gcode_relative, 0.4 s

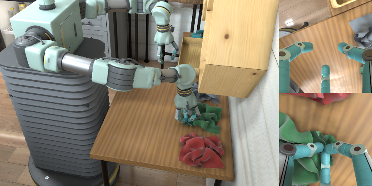R 643 -103 15, 15 0 -99, -96 26 -15, 2, tips 0 -13 139, 7 3 136, -6 3 136. L 501 199 135, 11 0 -99, 98 17 11, 54, tips 0 35 147, 31 -18 147, -31 -17 147. Base. Camera 618 -999 846, -16 77 -62, 98 20 0

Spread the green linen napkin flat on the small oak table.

T1 G91 G1 X-3.6 Y-0.5 Z-0.2 A-0.2 B0.8 C0.0 S7.0
T1 M100 (thumb) 0.0 -5.8 5.2
T1 M100 (index) 9.5 5.8 8.0
T1 M100 (middle) -8.7 4.3 8.6
T2 G91 G1 X0.0 Y0.0 Z0.0 A0.0 B0.0 C0.0 S54.9
